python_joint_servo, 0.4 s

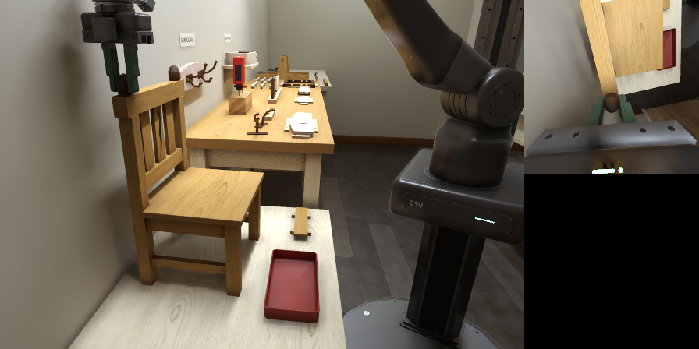R joints 45 60 24 0 96 -63, 521 -549 441, 0 0 -100, -31 95 0, 26. Torso joints 457. Base. Camera 941 35 531, -78 -51 -37, -55 83 1
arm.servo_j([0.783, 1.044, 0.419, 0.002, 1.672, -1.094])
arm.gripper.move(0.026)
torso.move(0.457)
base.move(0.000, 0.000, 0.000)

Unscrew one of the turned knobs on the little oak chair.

arm.servo_j([0.784, 1.045, 0.419, 0.002, 1.675, -0.995])
arm.gripper.move(0.041)
